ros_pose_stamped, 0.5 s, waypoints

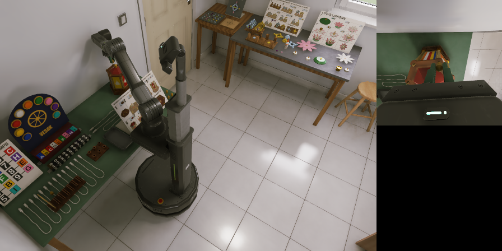R 699 -303 235, 0 0 -100, 6 -100 0, 17. Base. Camera -686 750 1469, 33 -53 -78, -84 -54 1
pose: {position: {x: 0.6992, y: -0.3035, z: 0.2351}, orientation: {x: 0.999, y: 0.032, z: 0.000, w: 0.001}}
gripper: {position: 0.0172}
base: {forward: 0.0000, left: 0.0000, turn_left: 0.000}

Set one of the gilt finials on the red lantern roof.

pose: {position: {x: 0.6981, y: -0.3010, z: 0.2350}, orientation: {x: 0.999, y: 0.032, z: 0.001, w: 0.001}}
gripper: {position: 0.0000}
base: {forward: 0.0001, left: 0.0000, turn_left: 0.000}
